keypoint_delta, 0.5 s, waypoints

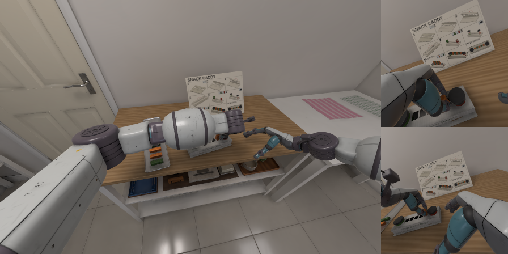R 312 505 413, -77 64 -1, -1 0 100, 119, tips 21 -14 152, 30 128 154, 6 130 155. L 161 525 496, 15 98 10, 41 3 -91, 6, tips 21 -40 154, 24 -78 155, 9 -55 81. Camera 1390, 0 68 73, 100 0 0

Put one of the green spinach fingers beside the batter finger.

R500500500t500500500i500501500m500500500 L500500500504501491496500509t500507500i499495500m500500506
